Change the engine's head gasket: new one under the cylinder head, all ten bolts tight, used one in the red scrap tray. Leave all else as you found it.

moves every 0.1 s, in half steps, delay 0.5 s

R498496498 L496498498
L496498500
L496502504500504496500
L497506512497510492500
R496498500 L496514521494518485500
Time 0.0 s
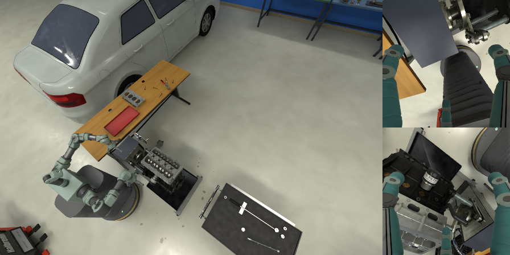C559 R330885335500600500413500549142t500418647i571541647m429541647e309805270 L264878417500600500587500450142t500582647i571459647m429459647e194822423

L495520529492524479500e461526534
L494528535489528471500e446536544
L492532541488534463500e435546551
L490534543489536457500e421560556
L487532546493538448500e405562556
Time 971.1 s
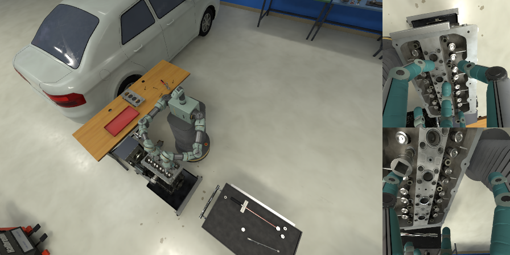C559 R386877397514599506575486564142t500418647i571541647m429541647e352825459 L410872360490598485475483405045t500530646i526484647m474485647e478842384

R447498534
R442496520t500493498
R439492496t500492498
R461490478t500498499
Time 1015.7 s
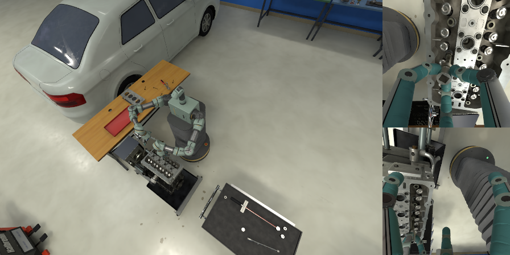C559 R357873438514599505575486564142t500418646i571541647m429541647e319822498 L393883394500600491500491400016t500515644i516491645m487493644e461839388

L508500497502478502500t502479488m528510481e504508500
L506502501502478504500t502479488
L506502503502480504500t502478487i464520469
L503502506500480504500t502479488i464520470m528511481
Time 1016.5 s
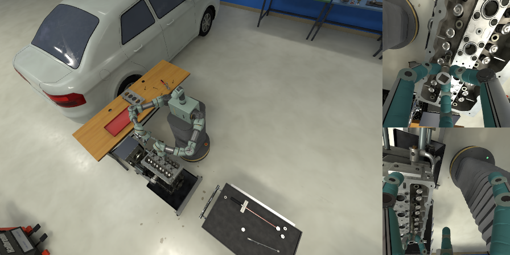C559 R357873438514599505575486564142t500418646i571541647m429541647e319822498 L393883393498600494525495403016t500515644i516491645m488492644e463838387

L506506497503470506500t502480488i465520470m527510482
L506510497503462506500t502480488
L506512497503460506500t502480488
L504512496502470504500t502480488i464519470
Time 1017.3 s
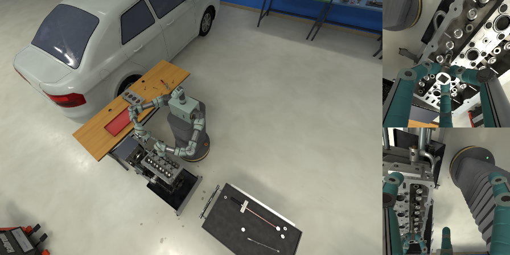C559 R357873438514599505575486564142t500418646i571541647m429541647e319822498 L393883393494600496553499415016t500514644i517492645m489491644e465837386

Lt503479488m525515481
L504504498t503479487
L504500500t503479488i460517468
L504494500t503479488i460517467m525514482
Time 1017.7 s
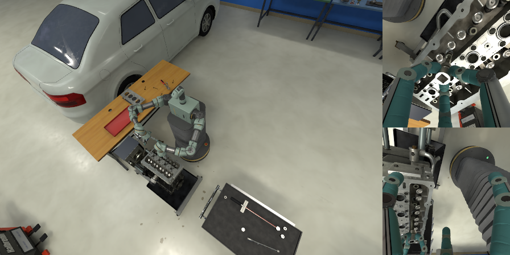C559 R357873438514599505575486564142t500418646i571541647m429541647e319822498 L393883393494600496561501420016t500514644i518492645m490490643e465837386

L504490502498502500500t503479488
L504488504498514498500t503479487
L505488506496528496500t503479488i462518468
L503488506495538494500t503480488i464519469m527511481
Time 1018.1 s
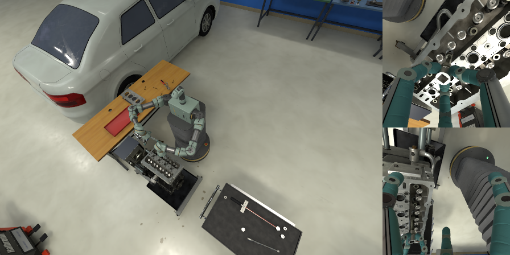C559 R357873438514599505575486564142t500418646i571541647m429541647e319822498 L393883393493600496561501421016t500514644i518492645m490491643e465837386

L500490504495542492500t503481489i465519470m527510482
L500492502495544492500t503481489i466519471m528509482e483510506
L500494504495544492500t503482489e485512506
L502494504495542494500t503482490i466520471m528508482
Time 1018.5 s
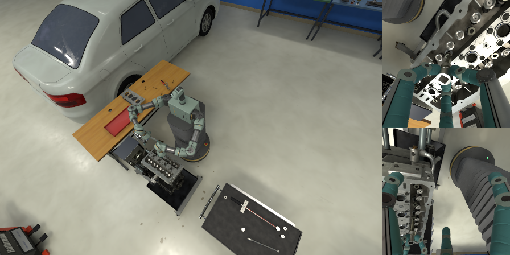C559 R356873438514599505575486564142t500418646i571541647m429541647e319822498 L393882393494600496558500418016t500515644i515490645m487493645e466836386

L502492504495542494500t503482490
L502492504495542494500t503482490
L502492504495542492500t503482490i467519472m528507483
L502492504495542492500t503482490
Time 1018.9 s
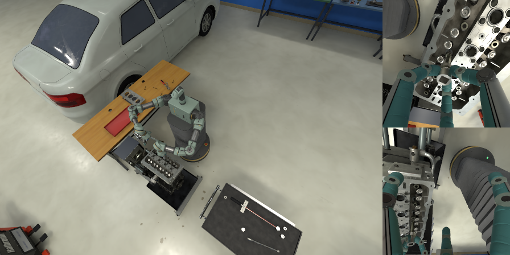C559 R357873438514599505575486564142t500418646i571541647m429541647e319822498 L393881393497600494535496407016t500515644i514489645m486493645e464835387

L502492504497542492500t503482490
L502492504497544494500t503482490i467520472e486514505
L502492504497540494500t503482490e488516505
L502494502498528496500t503483491m528506483
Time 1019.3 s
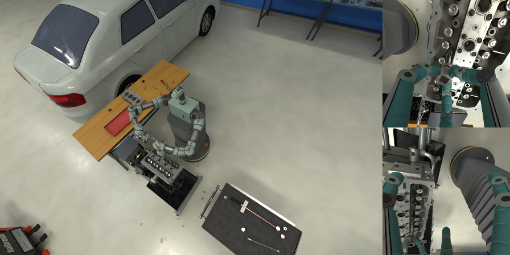C559 R357873438514599505575486564142t500418646i571541647m429541647e319822498 L393881394499600492510492401016t500515644i514490645m486493645e462837387

L502496502498514498500t503483491
Lt503482491i467519473
Lt503482490
Lt502483490m527506483
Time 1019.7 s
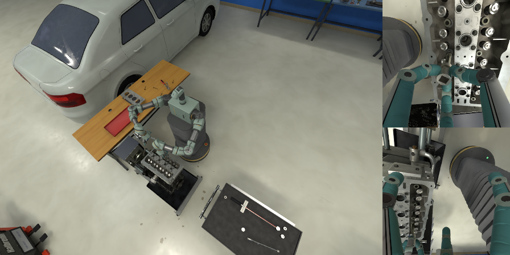C559 R357873438514599505575486564142t500418646i571541647m429541647e319822498 L393880394501600490484491402016t500515644i515490645m486493645e460837388

Lt502484491i469519475m526505484
L502504500503500506500t502484491
L502510498505502508500t502485492m526504485
L502516498505502508500t502485492i469518476
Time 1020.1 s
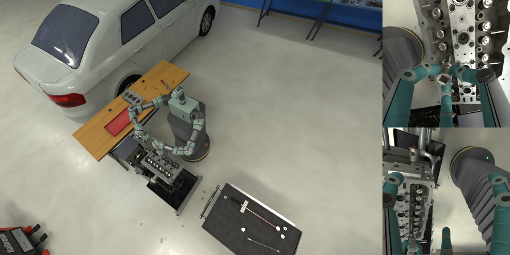C559 R357873438514599505575486564142t500418646i571541647m429541647e319822498 L393879394501599489475490404016t500515645i515490645m487493645e460838388

L502512498t502485492
L502508500t502485491
L500504500500498502500t502485492
L500504502500492502500t502485492
L500502502500486502500t502485492
